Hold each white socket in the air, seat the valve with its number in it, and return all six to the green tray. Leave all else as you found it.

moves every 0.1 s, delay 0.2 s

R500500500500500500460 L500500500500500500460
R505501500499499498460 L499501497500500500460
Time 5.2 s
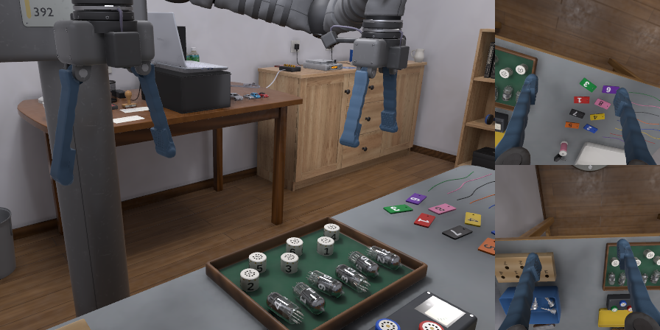C520 R460547374500600500571500571124e377490380 L555554434500600500571500571124e547503515

R512503501497498495460 L496503491500501500460
R523507502494496491500 L493507483499501499460
R534510503491494486460 L489510474499502499460
R544514504489492483460 L485513465498503499460
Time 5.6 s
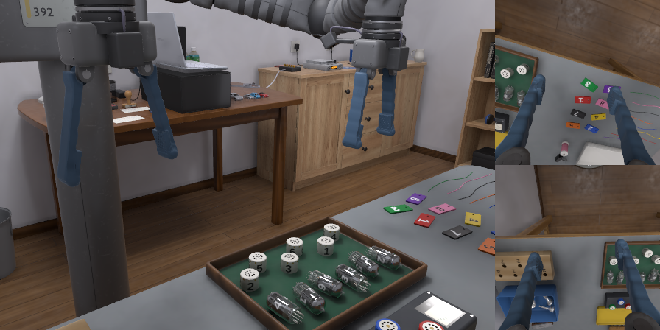C520 R462548374503600499570499572108e377491380 L554555432500600500571500570089e547504515

R552516505488491480460 L482515457498503498460
R557518506487490479466 L479517450497503498479
R560520506486490478500 L476518444497504498500
R560521506486490478500 L475518441497504498500
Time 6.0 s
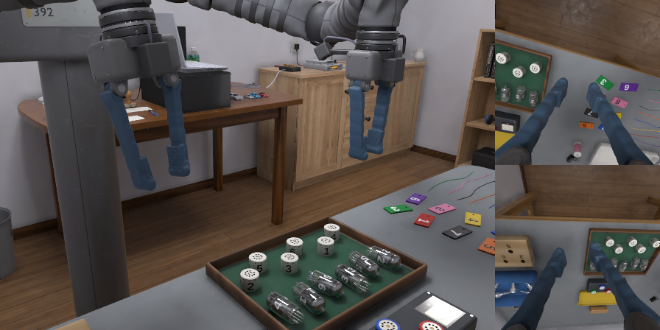C520 R476552375521597489563496577032e379498382 L550559421501600499573500568028e545507506

R559523507486490477500 L474519439497504497500
R557523506486490477500 L474519440497504497500e471518448
R554525506486490477500 L475520440497504497500
R549526505486490477500 L476520444496505497500
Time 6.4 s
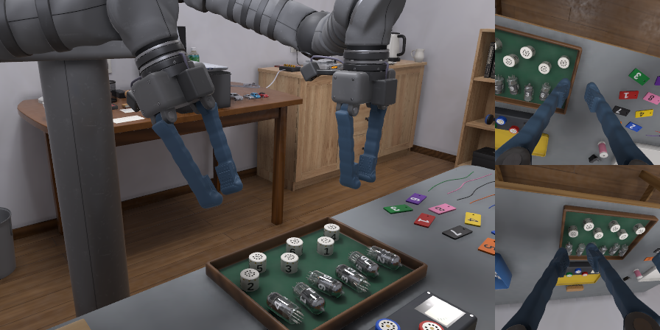C520 R494559377543588479553494584029e383510387 L542565403503600496576500565026e539513490

R543527505485490477500 L478521449496505497500
R535527505486491478500 L481521456496505497500
R528528504486491478500 L485521463496504497500
R519526503488492481500 L489521472497504497500
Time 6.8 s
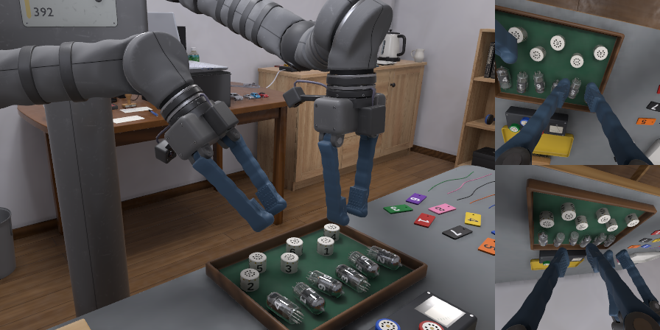C520 R510567378565571473543495590029e384522393 L535571385505600493579500561026e529517474

R511524502490493485500 L493521482497503498500
R505517502493495490500 L497517490497503498500
R501511501496497494500
hold
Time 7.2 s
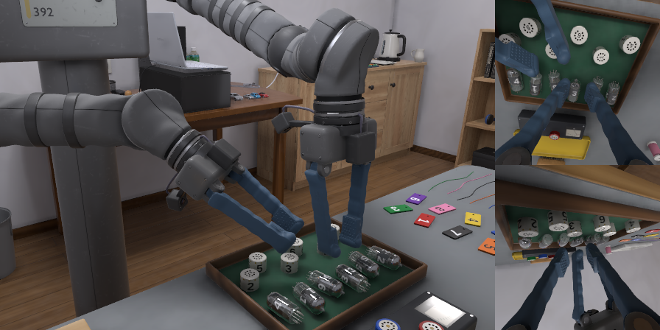C520 R516575379579554471535499594029e381532399 L531578376507599490581500558026e522519466

hold
hold
hold
R500506500 L500506500
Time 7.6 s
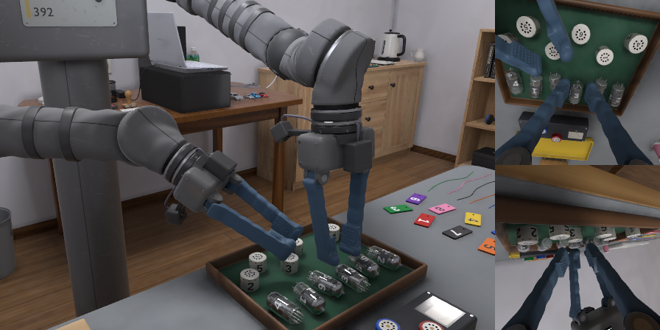C520 R516577380582550472533500594029e380535401 L531580376508599488582500557026e522521467

R500511500 L500511500
R500515500 L499515500
R500516500 L500515500
R500513500 L500513500
R500510500 L500510500
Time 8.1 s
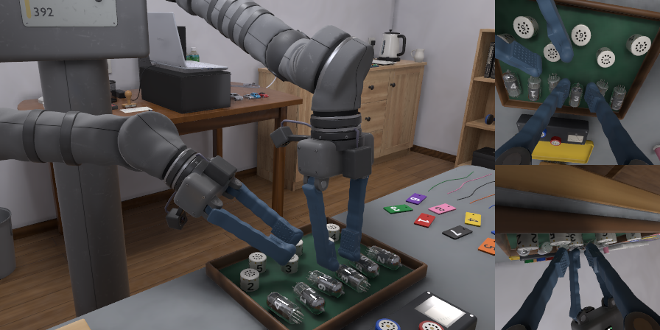C520 R516580379582550472533500594029e380536402 L531582376508599488582500557026e521522467

R500506499
R500503500 L500503500
hold
L500501500
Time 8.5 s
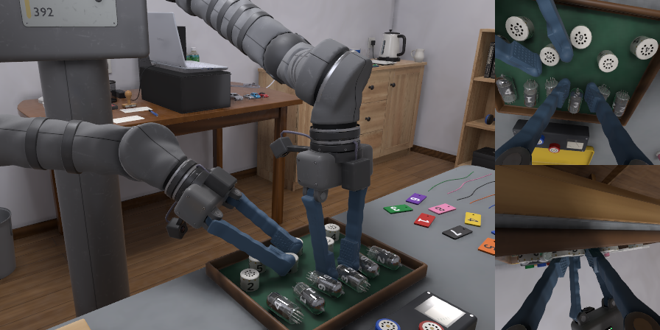C520 R516583379582550472533500594029e380538403 L531586376508599488582500557026e520523467

hold
R500500500500500500471 L500500500500500500475
hold
hold
hold
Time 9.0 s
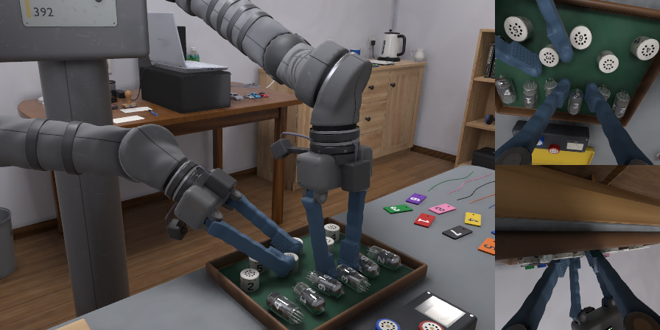C520 R516584379582550472533500594029e380538403 L531586376508599488582500557026e520523467

hold
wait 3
R500493500 L500494500
R500487500 L500488500
R500481500497500500500 L501481502502501500500
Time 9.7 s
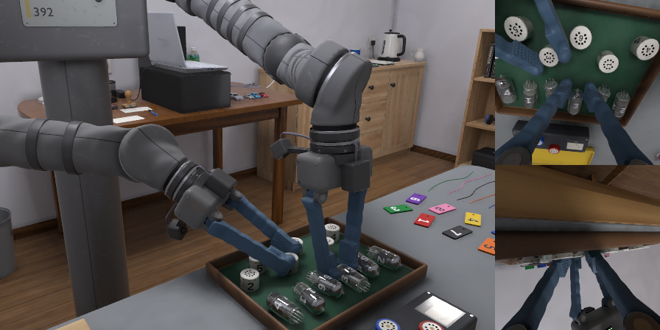C520 R516584379582550472533500594023e380538403 L531586376508599488582500557020e520523467

R500480500492499500500e497496495 L503477505505504500500
R500483501486498500500 L504473512510507500500
R501485502480497500500 L504469521514511500500
R502488505477496499500 L499467530516514500500
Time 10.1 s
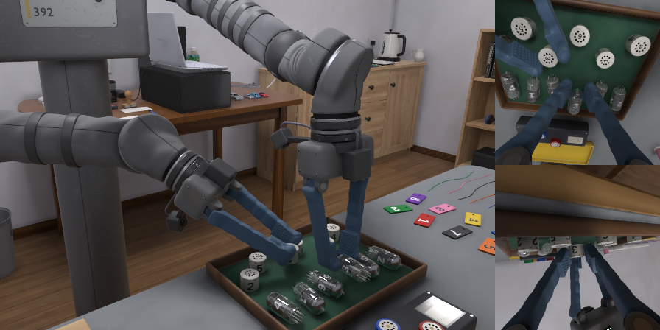C520 R516579379582549470533503595023e380537402 L532581376508599490583499556020e521521466

R502489507475496499500 L494465537518515500500
R502490509475496499500 L488465542518515500500
R502491511475496500500 L483465545519516500500
R502492511475496500500 L479467545519516500500e519463504
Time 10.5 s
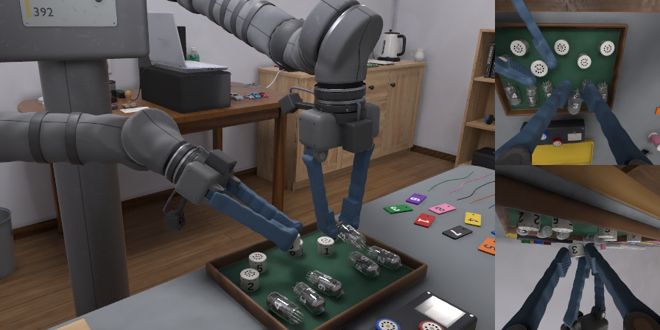C520 R516575380583541463529524593023e379539404 L532571384508600503589491544020e524516465

R503493512475496500500 L477470544519516500500e519453501
R503492513475496499500 L476476540520515500500e515448497
R503492514475496499500 L476482536520514501500e508449491
R503492514475496499500 L477490527519514501500e498457484
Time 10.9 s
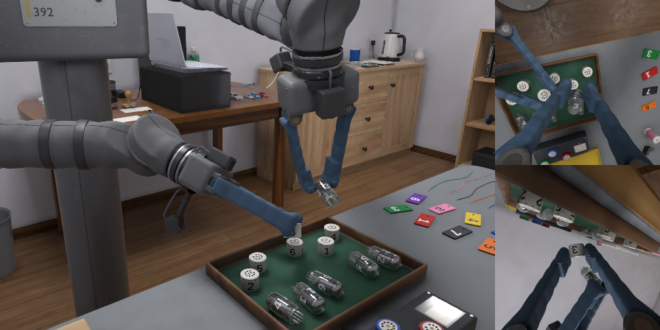C520 R517572384585531457525549584023e379543407 L526561398511597520595484525020e529506467

R502492513475496500500 L480497518518513501500e490467479
R502493512478496500500 L485503509514511501500e486480478
R501494509481497500500 L490506503510508500500e486489481
R501496506487498499500 L494506500506504500500
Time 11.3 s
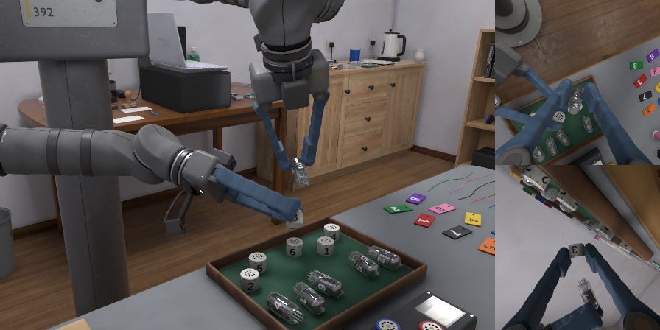C520 R518570388587518455522570569023e379546411 L518556407516592537598481506020e530492463

hold
hold
hold
hold
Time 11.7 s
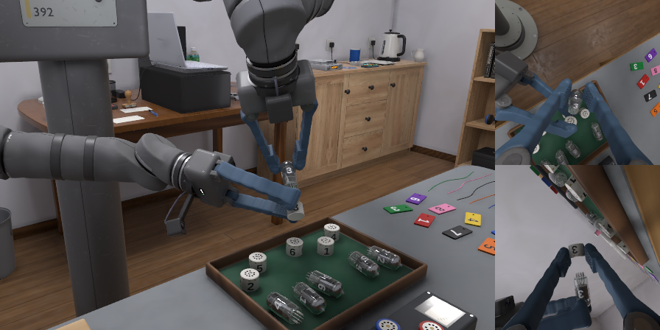C520 R518568391589509455520580556023e379547412 L516558408518588544598481498020e527489458

hold
L501502497499501500500
L502504495e498500498
L502506492e496500495
L502506491e494499494
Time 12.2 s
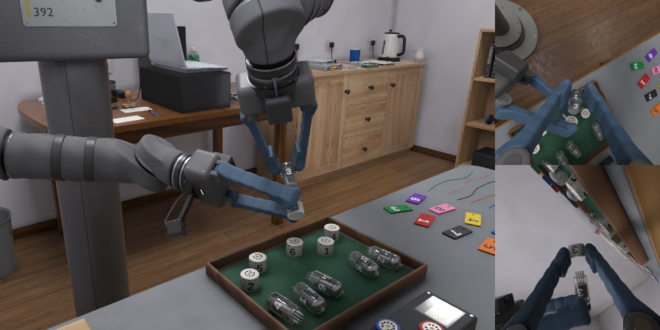C520 R518568391589509455520580556023e379547412 L516559407518588544598481497020e527489458

L501506491e494501494
L501505492
L500504494499500500500
L500503496
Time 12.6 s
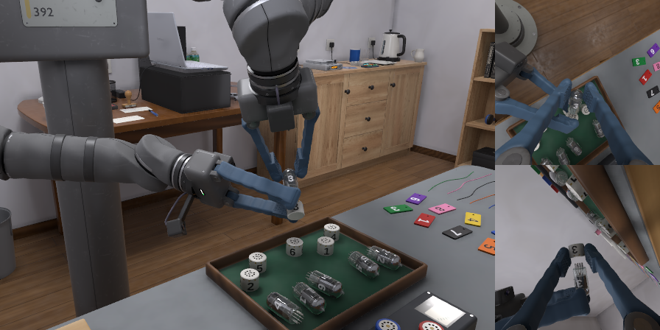C520 R518568391589509454521580556023e379547412 L516560405518588544598481497020e525489456

L500502497
L500502497
L500502496
L500503495
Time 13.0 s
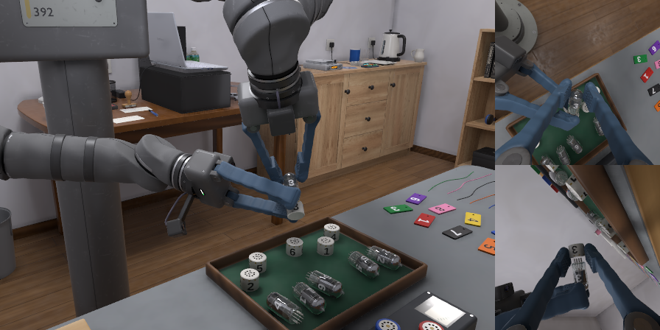C520 R518568391589509455520580556023e379547412 L516561403518588543598481497020e524490455

L500503495
R500499502500499500500 L500503495
L500502496
L500502497
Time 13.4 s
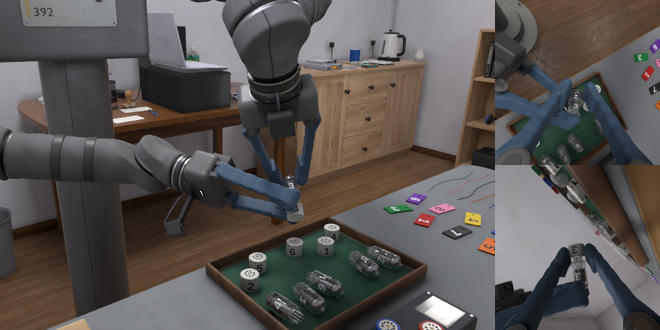C520 R518568390588509454520581556023e379547412 L516562402518588544598481497020e523491454

hold
hold
L500503496499501500500
L499505493
L499506491
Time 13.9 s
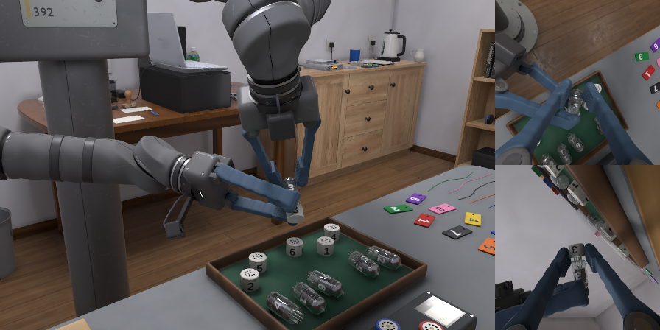C520 R518569389588510454520581556023e379547412 L516562402518588544598481497020e522491454

R502496506 L499506490
L500505491499501500500
L500505493
L500504494
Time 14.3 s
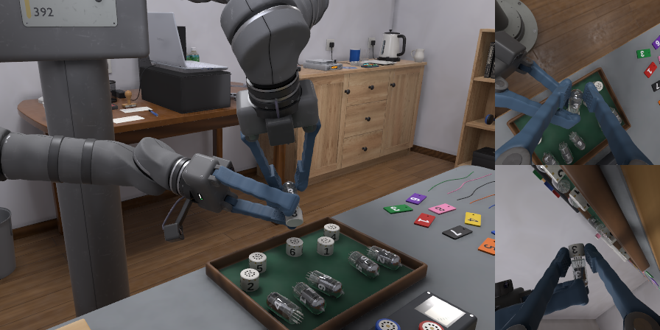C520 R518570388588510454520581556023e378547412 L516564400518588543598481496020e521492452

L499503496
L500500500
L501498504500499500500
L501496507
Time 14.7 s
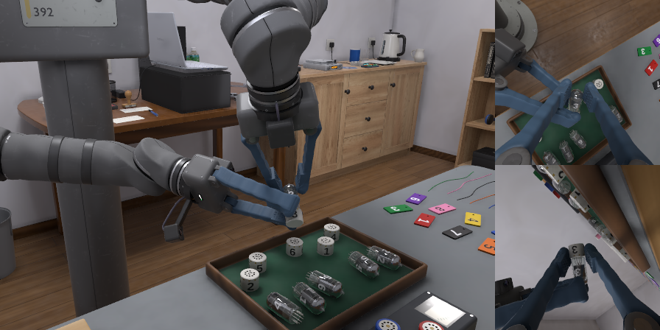C520 R518570388588510453520581556023e379547412 L516564399519588543598481496020e520493452

L501496508500499499500
L501496507500499499500
L501497506
hold
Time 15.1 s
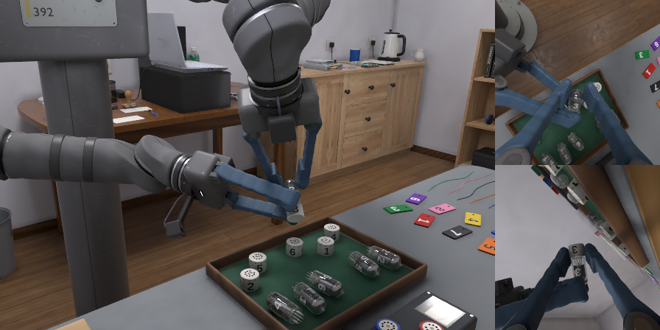C520 R518568390589509455520581556023e379547412 L517563401519588543598481497020e521492453

hold
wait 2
L500500499
L500501498500500500510
hold
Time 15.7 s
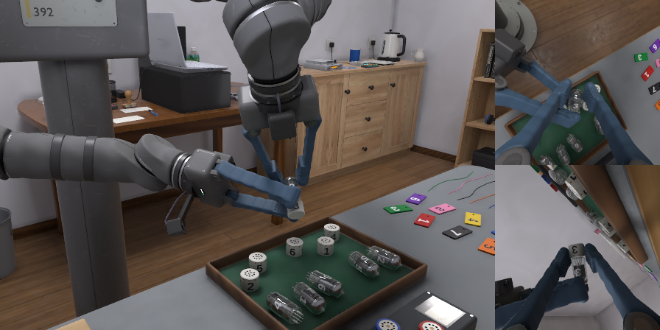C520 R518568391589509455520580556023e379547412 L517562402519588543598480497020e523491454

hold
hold
R500501500 L500499500
R501506500501500500500 L499495500
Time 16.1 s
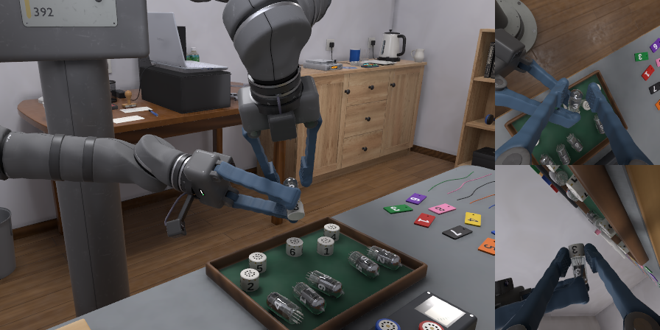C520 R518568390589509455520580556023e379547412 L517563402519588543598480498030e522491454

R502511500503501500500 L498490500
R502513498509502500500 L497485500499500500500
R502513497515503501500e504498500 L496481500498499501500
R501510494521503501500 L497482496493496501500
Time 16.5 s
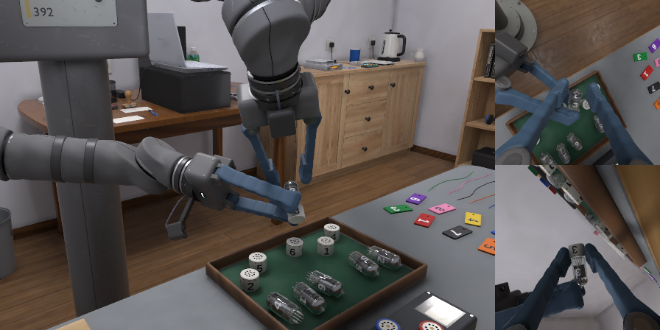C520 R519570390589510455520580557023e379547413 L516561402519588543598480497030e522490454

R501508491524503501500 L498485491489493500495
R500506488525504501500 L500492483486490500500
R500505486526504500500 L501497475484489500500
R499504484526504500500 L503503467484489500500
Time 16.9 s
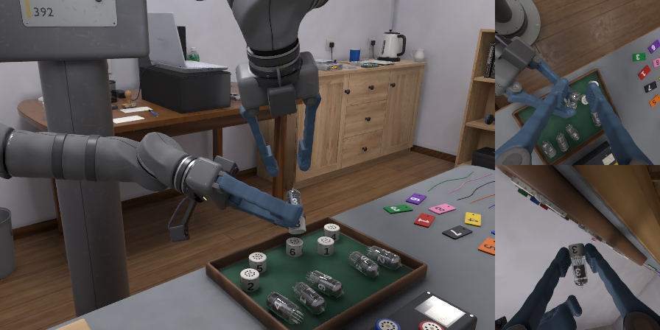C520 R519573388587520455522565572023e380547412 L515556400517591537598481503030e525487456

R499504484526504500500 L505508461483490500500e497518500
R499504484526504501500 L506512456483490500500
R499504485526504501500e503479480 L507515452482489500500
R499505486526504501500 L508517451482489500500
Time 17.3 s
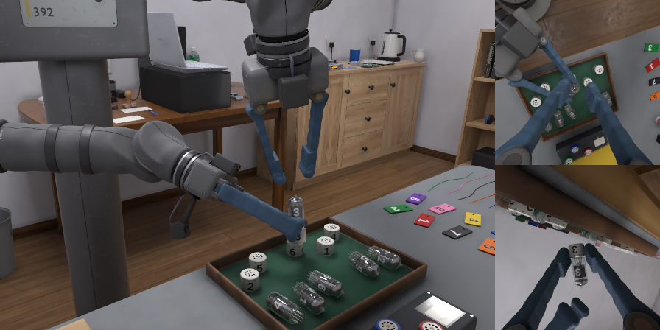C520 R519575383585533459526543587023e380544409 L516556390513597523597483518025e526489457

R498505488526503501500 L508518452483490500500
R499506491524503500500 L508517455484491500500
R499507494522503500500 L507515459485492499500
R500512498516502500500 L507512463486493499500
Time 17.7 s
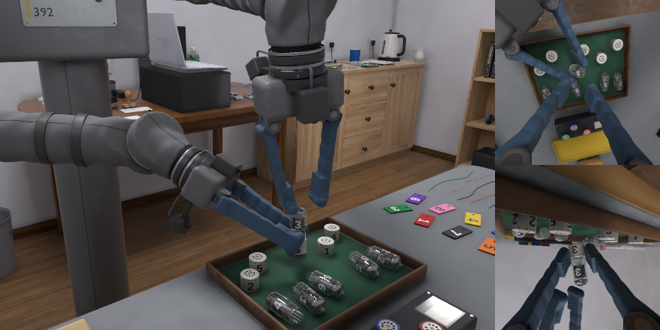C520 R519576379583544466529517594023e381538403 L519562375511599507594487532025e522495454

R500516499510501501510 L505510468488493499500
R500518500 L504508473489494499500
R500516500 L503506478491495500500
L502503486493497500500
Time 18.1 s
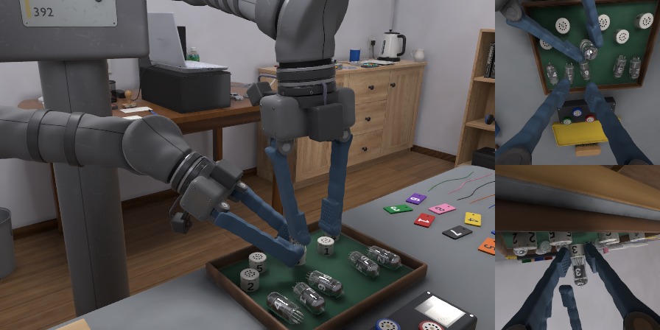C520 R519580378582550473531501595023e382534401 L521565363511599494591492541025e518498451

R499506500
L501501497
R500501500
hold
